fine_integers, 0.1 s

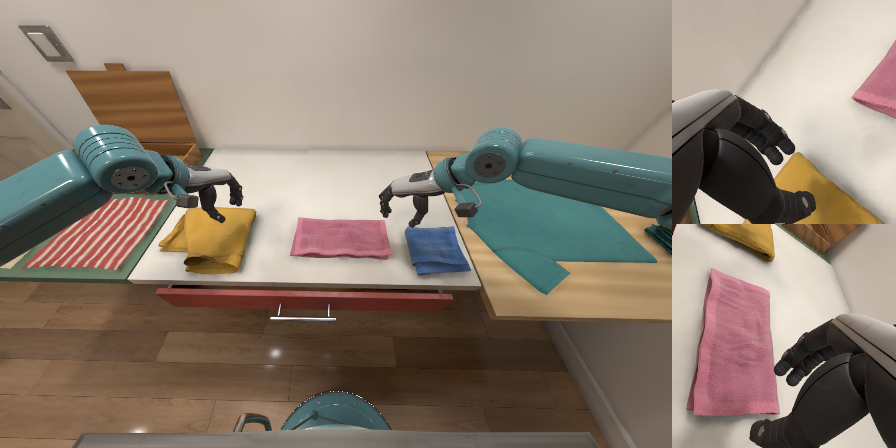R 525 -150 229, 0 1 -100, 56 83 0, 48, tips 14 15 124, 21 78 126, 4 79 125. L 528 246 252, 0 0 -100, -95 32 0, 40, tips 15 -20 124, 21 -75 125, 4 -75 125. Base. Head 0 50. Camera 172 0 624, 64 0 -77, 0 -100 0
52471,-15049,22871,-9098,-30012,-85,4796,1447,1542,12442,2148,7817,12553,399,7859,12518,52842,24629,25202,-18309,25484,-30,3970,1478,-1991,12420,2141,-7458,12534,436,-7462,12508,0,0,0,-10,8731

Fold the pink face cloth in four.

53069,-15550,23271,-7381,-30476,-80,4837,1461,1514,12442,2145,7839,12554,404,7889,12513,53746,27727,25502,-18187,25567,-35,3971,1498,-2035,12421,2137,-7466,12532,439,-7470,12504,11,-16,1,-18,8732
